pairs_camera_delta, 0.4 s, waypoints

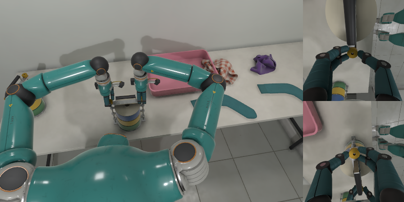R -46 -16 980, 0 60 80, 2 80 -60, 20, tips 0 -19 145, 12 19 146, -12 17 146. L -201 1 965, 0 58 81, 3 81 -58, 19, tips 0 18 145, 12 -18 146, -12 -18 146. Base. Camera 987, 0 -59 -81

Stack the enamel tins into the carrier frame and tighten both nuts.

R: position x=+1 y=+1 z=+0 rotation rx=+0.3 ry=+2.9 rz=+4.2 grip=+5 thumb thumb_x=+0 thumb_y=-2 thumb_z=+0 index index_x=+0 index_y=+3 index_z=+0 middle middle_x=+0 middle_y=+3 middle_z=+0 | L: position x=+1 y=+0 z=+0 rotation rx=+0.0 ry=+3.3 rz=+4.3 grip=+4 thumb thumb_x=+0 thumb_y=+1 thumb_z=+0 index index_x=+0 index_y=-2 index_z=+0 middle middle_x=+0 middle_y=-2 middle_z=+0 | base forward=+0 left=+0 turn_left=+0.0
